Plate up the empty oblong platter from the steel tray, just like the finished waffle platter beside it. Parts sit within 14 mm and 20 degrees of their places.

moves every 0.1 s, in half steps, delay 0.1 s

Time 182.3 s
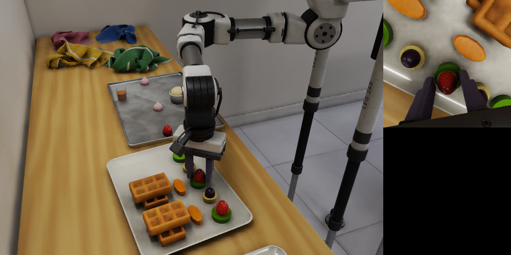C533 R506637409500600500405500532036e505575499

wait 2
R500490500
R499474502
R495448511500498500500
R490432525498494499500
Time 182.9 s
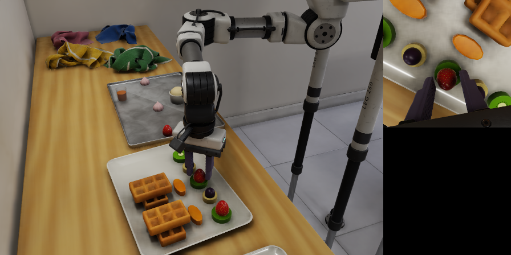C533 R506633409500600500405500532036e505574499

R475434553500488500500
R463452579500486500503e500482576
R455472598500484500500e503494593
R454488603500484500500e507506601
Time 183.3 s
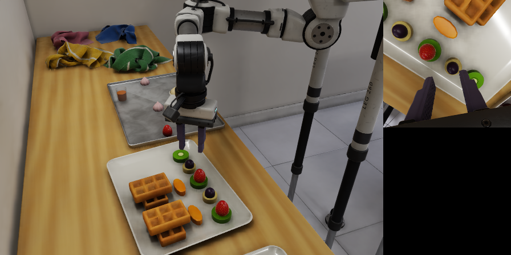C533 R500621421500600500403500524036e505568509

R455500605500484500500
R455510605501484498500
R453518604501484498500
R454524600501484498500
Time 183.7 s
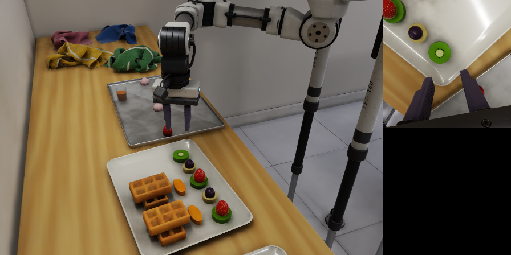C533 R491622443500600500401500512039e508569530

R460528592502484501500
R467532577502484501500
R477530553500486500500
R486526527500490500500
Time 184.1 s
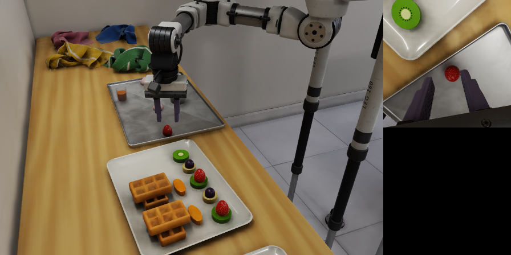C533 R483628461500600500400500501039e513572545

R495514511
hold
R500500500
hold
R501502498
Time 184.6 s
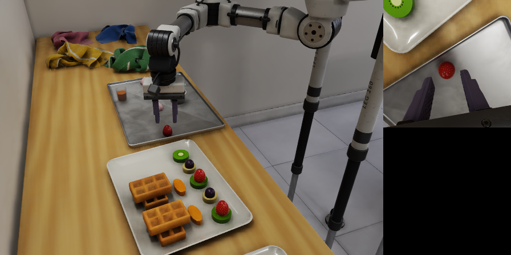C533 R482630463500600500400500498039e515574548

R503512500
R503526502
R502540501
R500548500
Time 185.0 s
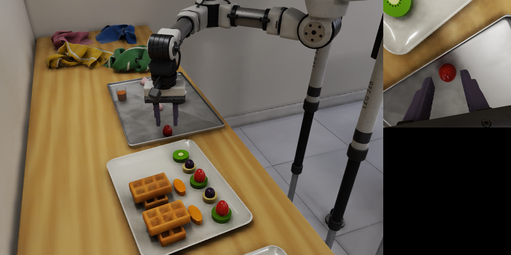C533 R482635463500600500400500498039e515576548

R501538498
R500522500
hold
hold
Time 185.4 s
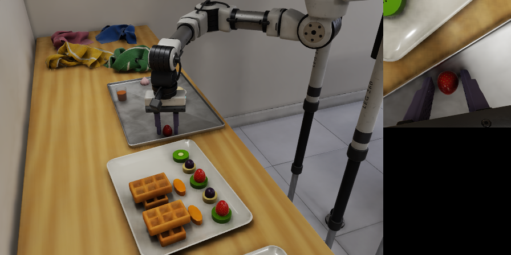C533 R482640463500600500400500498039e515579548

hold
R500500500500500500493
hold
hold
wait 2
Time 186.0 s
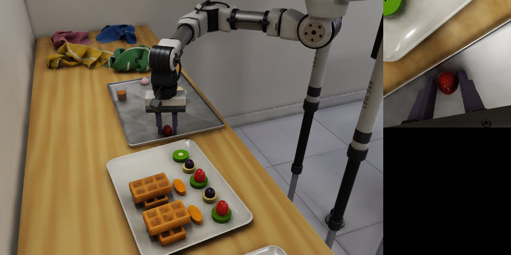C533 R482640463500600500400500498032e515579548

hold
hold
hold
R500500500500500500497
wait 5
R500488500
R502474494
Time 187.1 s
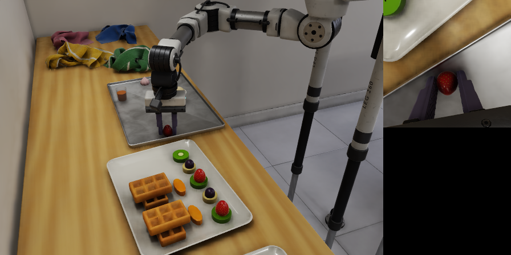C533 R482640463500600500400500498029e515579548

R511458474
R520452448e481482457
R531460421
R538476404
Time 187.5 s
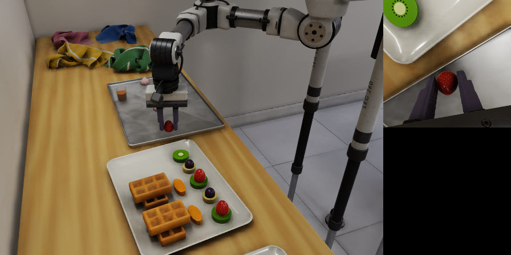C533 R484633458500600500400500498029e513576544

R540492406
R534504417
R524514441
R514516466
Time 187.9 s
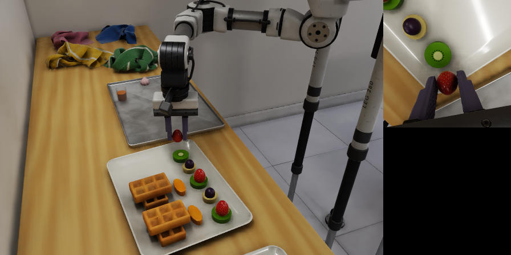C533 R492630439500600500400500498029e507574529

R505510486
hold
hold
R498512499
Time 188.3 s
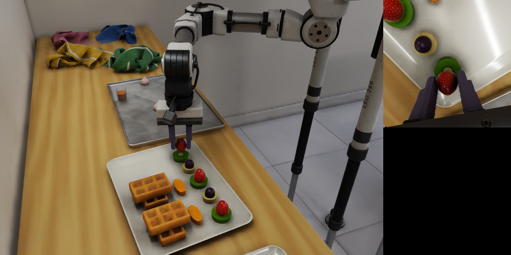C533 R494633435500600500400500498029e507575525

R498524496
R498524496
R500514497500500500507
R500506500
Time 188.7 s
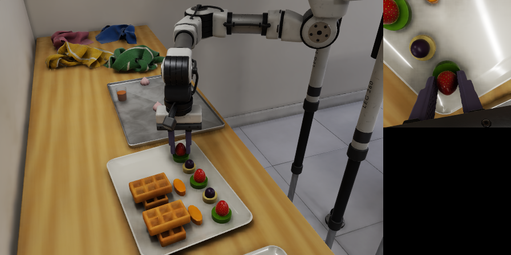C533 R493636434500600500400500498029e506577524

hold
hold
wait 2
R500488500
R500474503
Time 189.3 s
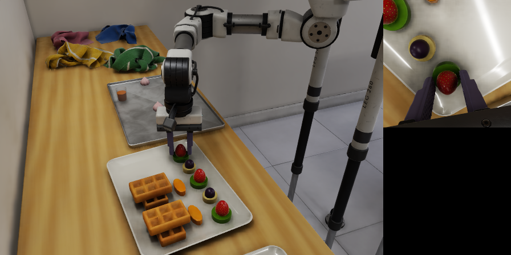C533 R493637434500600500400500498036e506577524

R496454517
R487442535
R476444561e514476554
R472458585501500498507e519490570
